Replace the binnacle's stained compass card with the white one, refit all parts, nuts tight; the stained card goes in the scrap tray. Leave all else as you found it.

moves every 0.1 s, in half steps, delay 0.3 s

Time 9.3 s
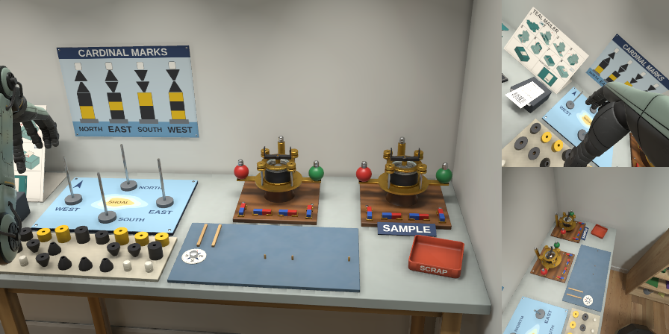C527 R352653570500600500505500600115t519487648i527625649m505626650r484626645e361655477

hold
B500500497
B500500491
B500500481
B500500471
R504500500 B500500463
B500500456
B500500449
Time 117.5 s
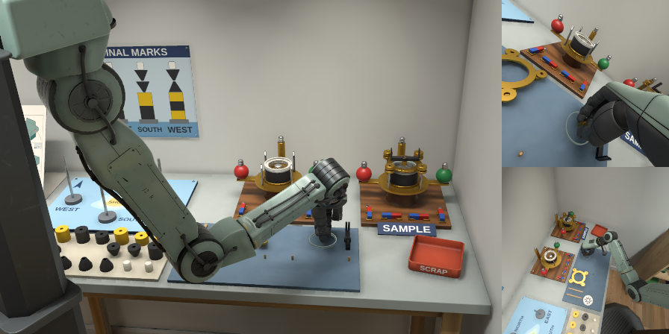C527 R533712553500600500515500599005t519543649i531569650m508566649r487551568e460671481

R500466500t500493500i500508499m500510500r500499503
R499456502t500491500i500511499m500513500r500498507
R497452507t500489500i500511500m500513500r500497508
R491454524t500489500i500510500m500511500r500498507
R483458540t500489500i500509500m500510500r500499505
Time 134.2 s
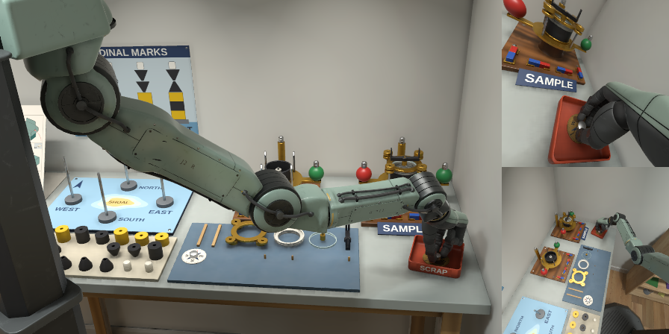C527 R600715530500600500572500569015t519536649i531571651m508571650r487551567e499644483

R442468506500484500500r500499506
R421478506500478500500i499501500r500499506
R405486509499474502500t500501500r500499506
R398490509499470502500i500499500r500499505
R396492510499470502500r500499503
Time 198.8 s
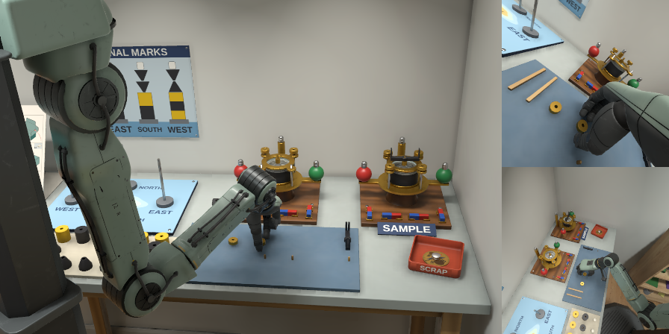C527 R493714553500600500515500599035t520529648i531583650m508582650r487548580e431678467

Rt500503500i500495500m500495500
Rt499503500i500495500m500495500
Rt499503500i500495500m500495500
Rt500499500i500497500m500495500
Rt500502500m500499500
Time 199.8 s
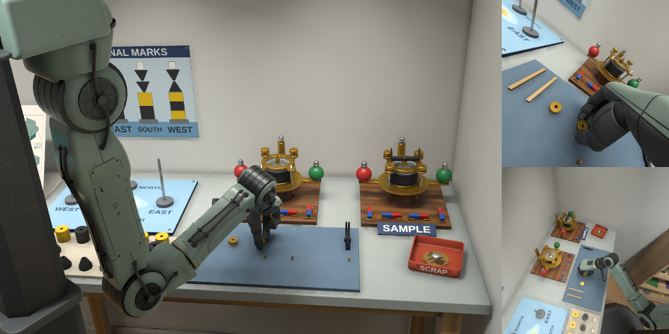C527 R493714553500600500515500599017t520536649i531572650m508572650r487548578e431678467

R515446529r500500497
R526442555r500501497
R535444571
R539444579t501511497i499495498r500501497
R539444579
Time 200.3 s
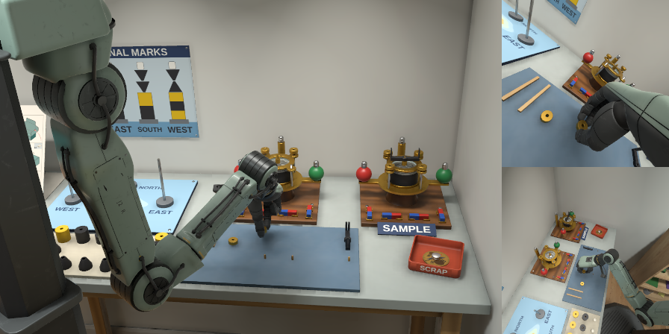C527 R496703559500600500515500599017t519536649i531571650m508571650r487549573e438677473

R538444576r500501497
R537444578
R537444578
R536446580r500502499
R537450578
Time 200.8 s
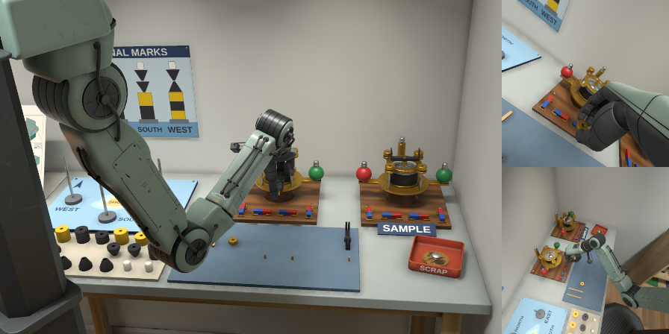C527 R505689579500600500515500599016t519536648i531572650m508571650r487550569e452671490

R535462571
R529478558
R517504534
R505524510
R499522497
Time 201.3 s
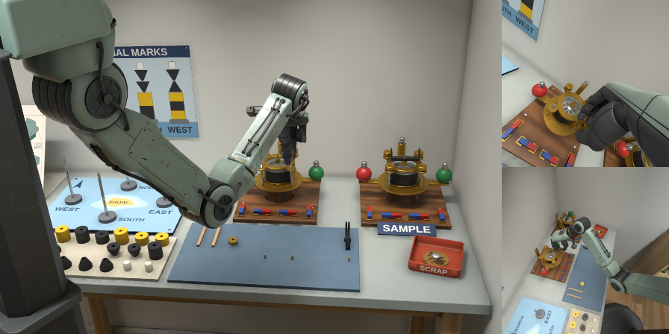C527 R515677600500600499515501599016t519536648i531572650m508571650r486552567e465658509

hold
hold
hold
hold
hold
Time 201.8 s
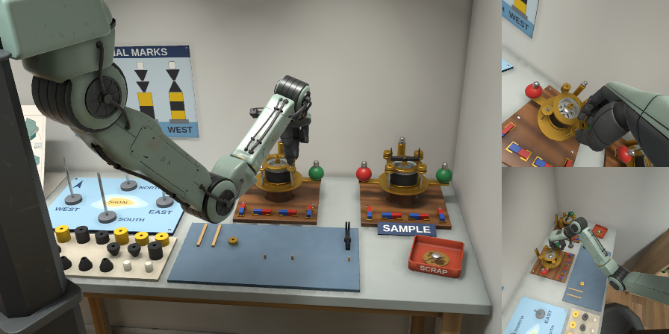C527 R516680603500600500515500599016t519536648i531572650m508571650r486552567e466656511

hold
R502510501
R501518503
R499520502
R500514500
R500508500
hold
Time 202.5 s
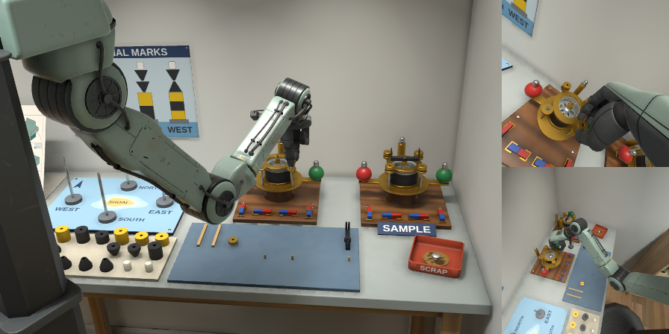C527 R517682603500600500515500599016t519536648i531572650m508571650r486552567e466657511

hold
Rt501505499i500498499m500498499
R500500500t500501500i500501500m500500501
Rt500499500m500501500
R500498500
R500496500t500499500i500501500m500501499
R500490500t500499500m500501500
R500476500t500495500i500506500m500506500r500500501
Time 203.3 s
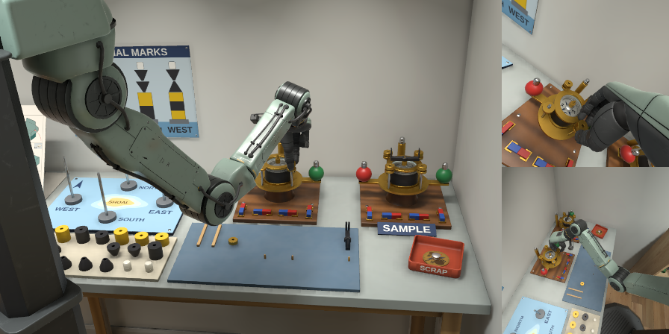C527 R517684603500600500515500599019t519534649i531573650m508572650r486552567e466657510

R497464497t500493500i500510500m500511500r500498505
R481468478r500499506
R460480457t500498500r500499506
R444502438t500501500r500499506
R437520429r500498505
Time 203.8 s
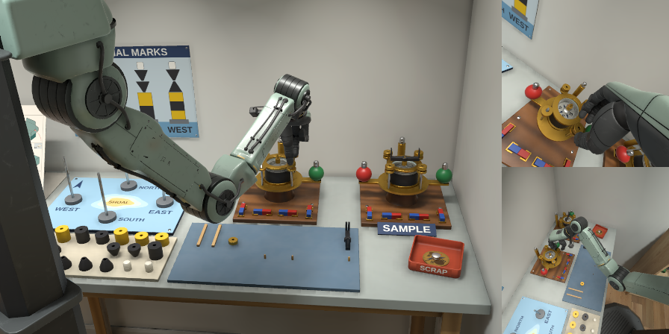C527 R516678602500600501515499599033t519528649i531581650m508580650r487551571e467656511

R435536429497500501500r500498504
R436544431
R438546432
R439546430r500500501
R437546429
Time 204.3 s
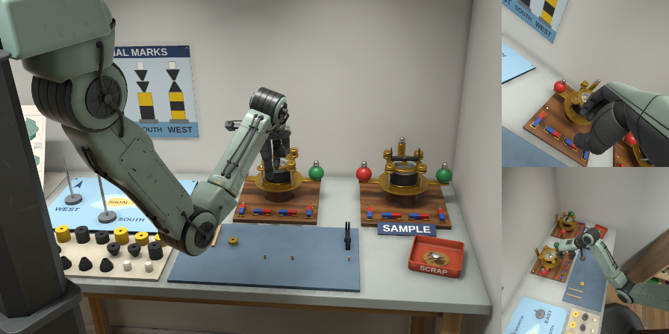C527 R499683583501600500516499599036t519528649i531583650m508584650r487548579e452670494

R438546432
R441544435
R446542439
R456532451
R470522467
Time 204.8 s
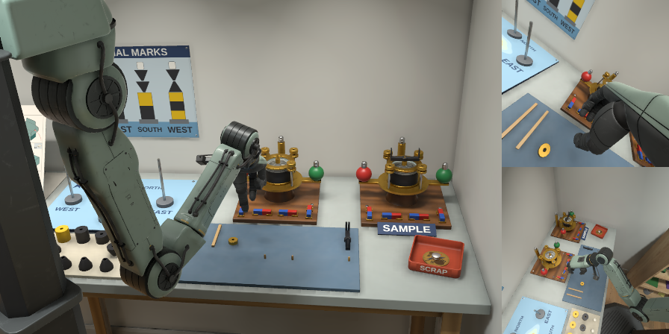C527 R483694566501600500515500599036t519528649i531583650m508584650r487548580e438677477

R487512484
hold
R500500500
hold
hold
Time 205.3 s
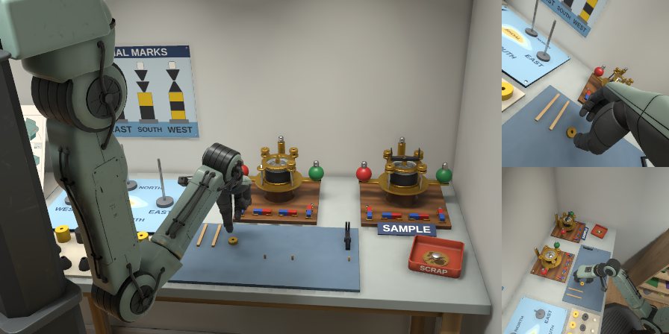C527 R475700556500600500515500599036t519528649i531583650m508584650r487548580e427678463

hold
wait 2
R500520500
R500540500
R501548498
R501548498
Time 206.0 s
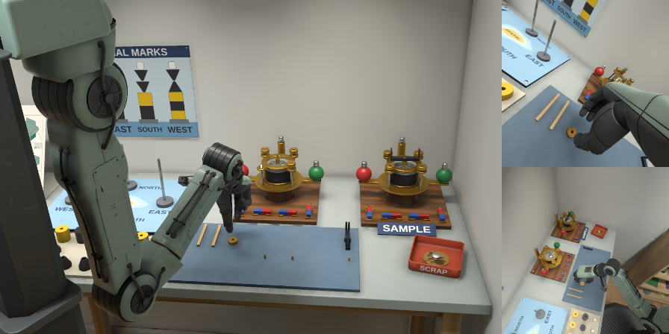C527 R475701556500600500515500599036t519528649i531583650m508584650r487548580e427678463

R500540500
R500528500
R498514499
R500504500
hold
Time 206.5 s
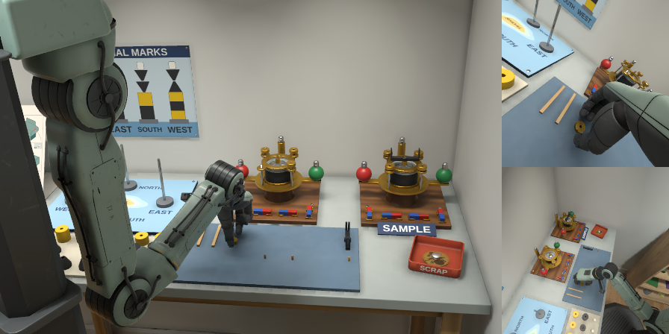C527 R475712556500600500515500599036t519528649i531583650m508584650r487548580e424678460

hold
Rt500502500i500498500m500498500
Rt500506500i500494500m500495500
Rm500495500
Rt500505500i500494500m500495500
Rt500504500i500494500m500495500
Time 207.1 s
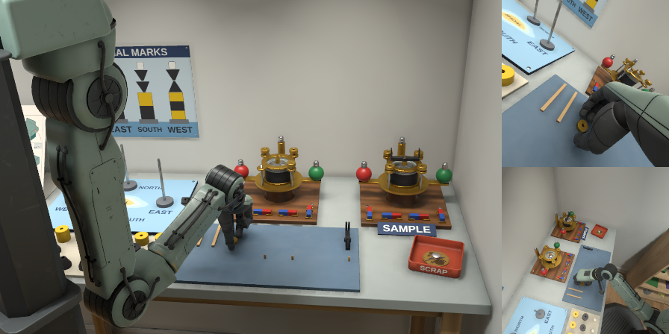C527 R475714556500600500515500599034t519529649i531582650m508582650r487548580e424678459

Rt500504500i500494500m500495500
Rt500504500i500494500m500495500
Rt500499500i500499500m500495500
Rt500502499i499497499m500499499
Rt501507498i499496499m500499499r500500499
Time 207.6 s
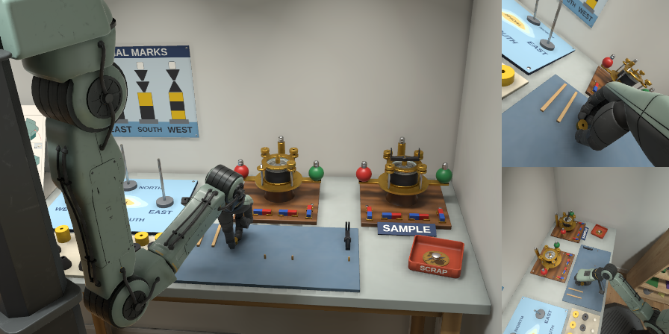C527 R475714556500600500515500599019t519536649i531573651m508574650r487548580e424678459

Rt501512497i499495498m500498498r500500496
Rt501510498
R500496500r500500496
R500480500r500500497
R502460505m500496499r500500497
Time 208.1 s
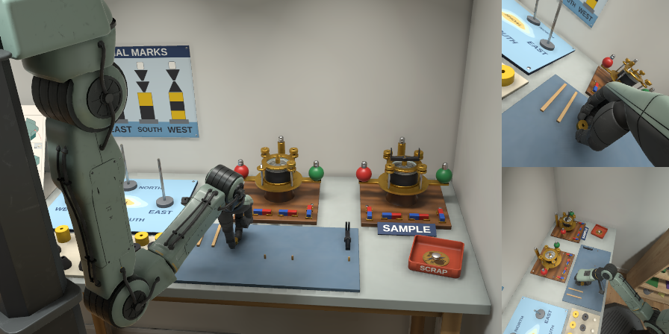C527 R475714556500600500515500599017t519536649i531572650m508573650r487548577e424678459

R513446528r500500497
R522442555i499494499r500501497
R530442573t501510498r500501497
R534444581r500501497
R534444581r500501497
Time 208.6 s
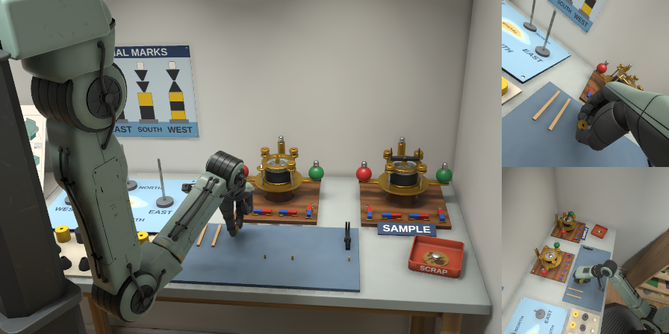C527 R476705560500600500516500599017t519536649i531572650m509573650r487548572e427678463

R532444578i499494498m499496498r500501498
R532444578t502511497i499493498m499495498r500502499
R534444579
R534446581r500501499
R532448578
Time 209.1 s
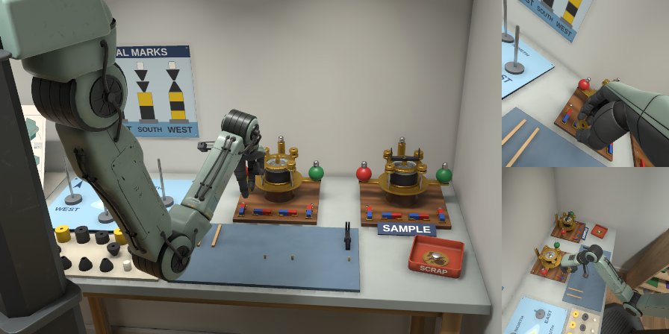C527 R486688584500600499515501599016t519537649i531572651m508573650r487551568e445672491

R531462571
R527480559
R515506533
R505524510
R498520499
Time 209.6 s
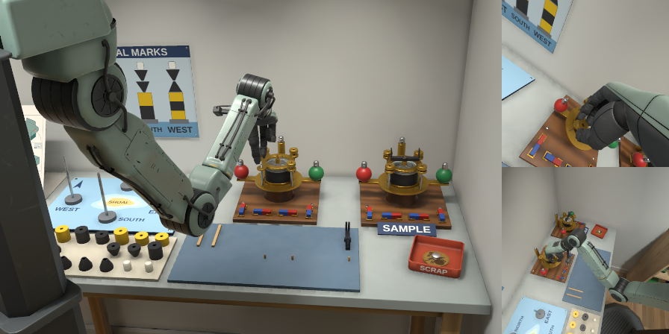C527 R495677605500600499515501599016t519537649i532572651m508573650r487552567e456661511

hold
hold
hold
hold
hold
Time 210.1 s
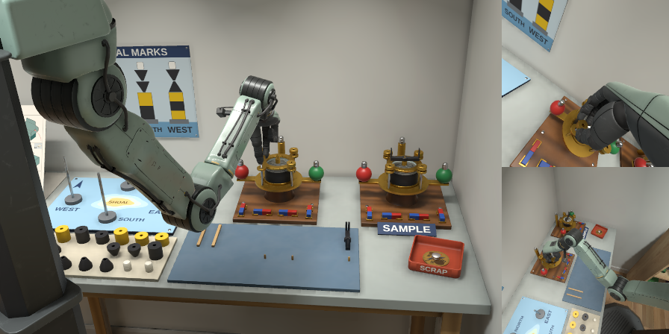C527 R495680606500600500515500599016t519537649i532572651m508573650r487552567e456661510

hold
R501510498
R501520498
R500520500
R500512500
R500506500
